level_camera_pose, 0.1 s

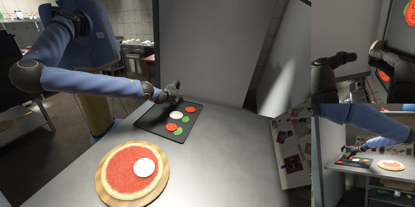R 130 422 843, 47 31 83, -15 95 -27, 30, tips 0 -27 159, 15 25 160, -15 25 160. Base. Camera 516, -2 52 86, 100 4 0
R532605461547531583485595473030t500500500i500500500m500500500 B500500500

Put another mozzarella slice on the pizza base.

R532606461547530583486595474030t500499500i500502500
